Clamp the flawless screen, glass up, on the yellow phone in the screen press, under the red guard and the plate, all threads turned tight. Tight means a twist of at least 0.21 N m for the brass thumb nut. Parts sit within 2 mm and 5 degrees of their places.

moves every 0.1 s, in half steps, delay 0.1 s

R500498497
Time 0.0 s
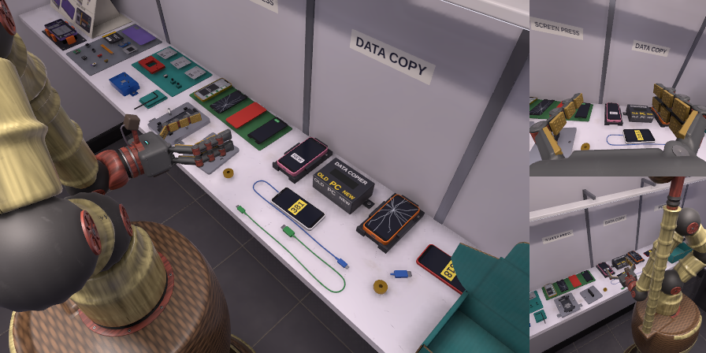C549 R470644410581508558558477422132e429542333

R500502497
R500516497e499518501
R500532497e500534500
R501540496e501542499
R501534496e501538496
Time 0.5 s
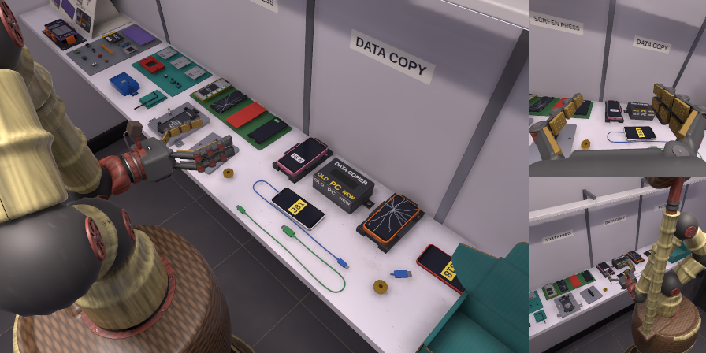C549 R470651410581508558558477422132e429548334

R499520496e503526494
hold
R500498497
hold
hold
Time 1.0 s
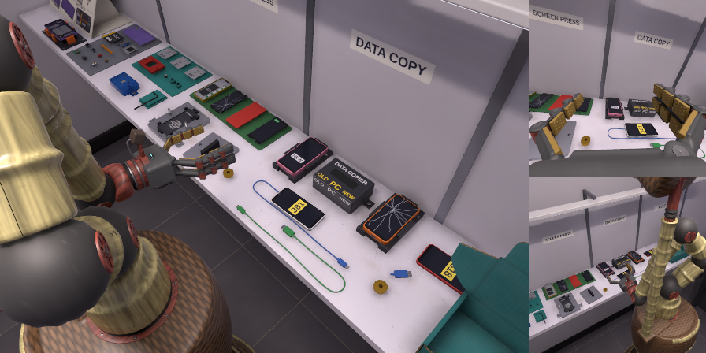C549 R470654410581508558558477422132e429552333

hold
R495502520501502501460
R489506548504506504460
R482514581510516513460
R478518602519528524500
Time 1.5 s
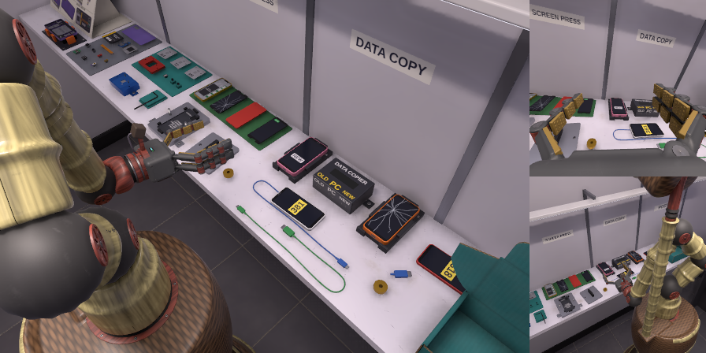C549 R468655420584509554554483418132e425554342

R476520608530542535500
R477518603539552543460
R480518592546558548460
R481514585549560548460
R481514582548562545461
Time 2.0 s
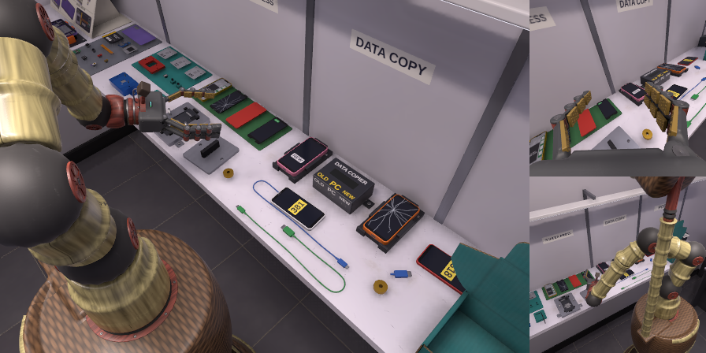C549 R462662447594531515506528404098e418562369

R478514582550562543500
R478516582551564539500
R478514582550564538500
R480514581550564538500
R480514581550566535500
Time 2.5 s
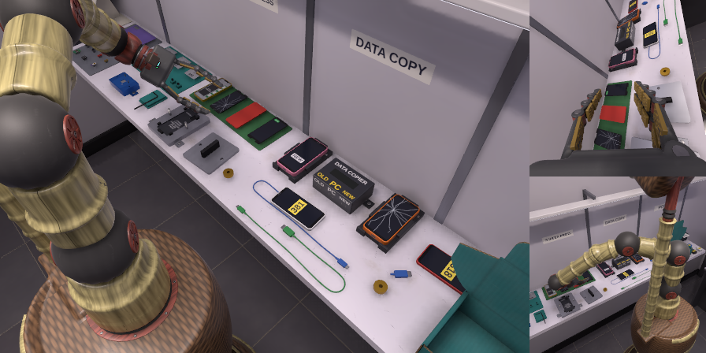C549 R456667470575564483440555442068e420570391

R480514581550568535500
R480514584548570534500
R480512584547570532500
R478514582546572534500
R478516585546572534500
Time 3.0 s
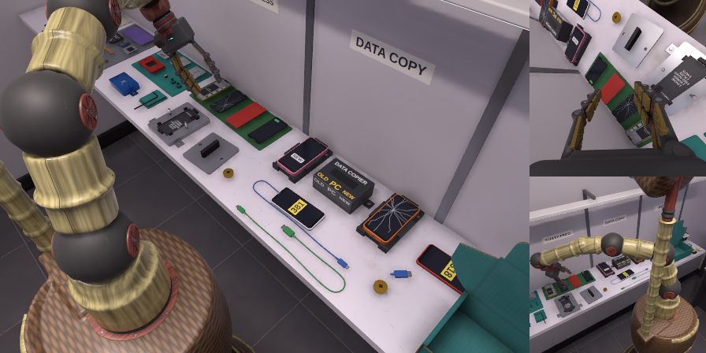C549 R451672493537590478410541516068e428577406

R478518588543572534500
R475530594538568532500
R477546592533558529500
R482560572523542522500
R489564545517524514500
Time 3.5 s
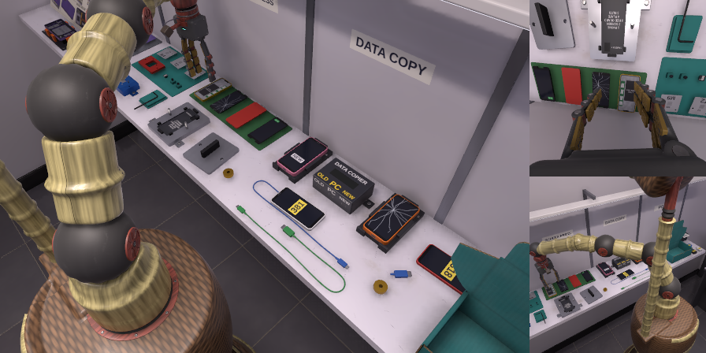C549 R445683517503600495429506571068e436588417

R493554518510510507500
R497536500506504503500
R500516494
R500506494
hold
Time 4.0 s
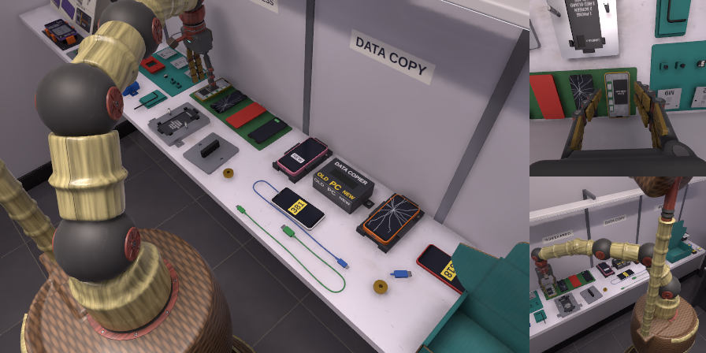C549 R444692520500600500433500575068e437592418

hold
hold
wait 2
Re500526511
hold
hold
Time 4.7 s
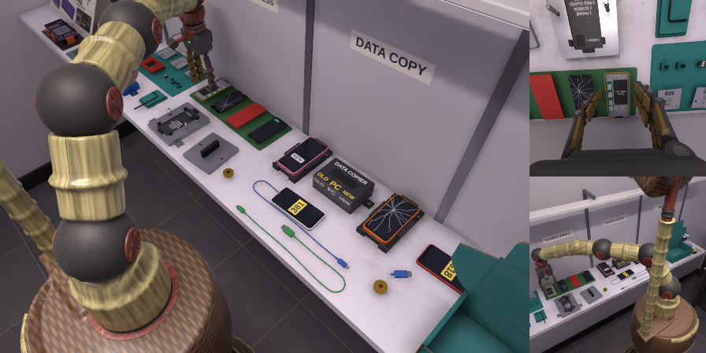C549 R444692520500600500433500574068e437593418

hold
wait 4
R500492494
R500492492
hold
hold
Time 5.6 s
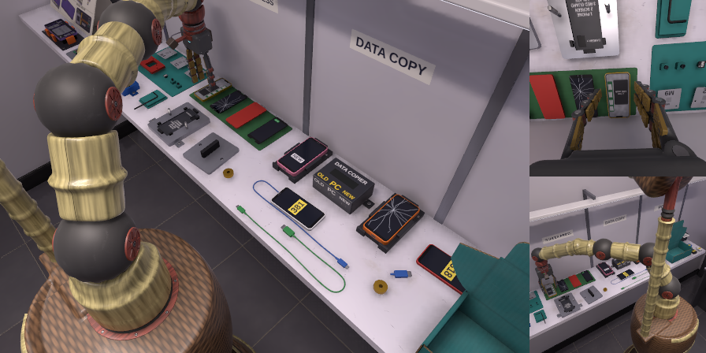C549 R444692519500600500433500574068e437592417

hold
R504514501
R509530503
R506532500
R501520499
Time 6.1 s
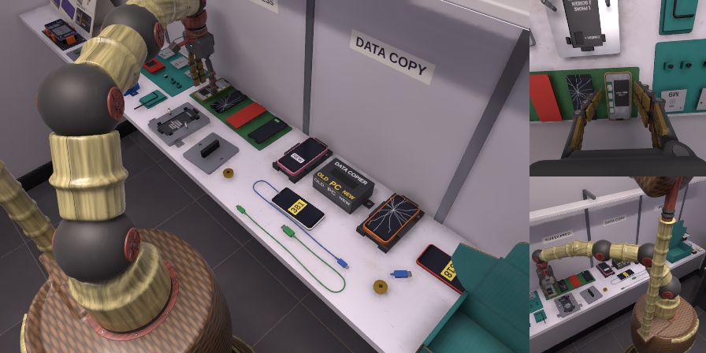C549 R446697520500600500433500574068e437595419

R499506496
Re500522511
R500494497
R500496497500500500485
hold
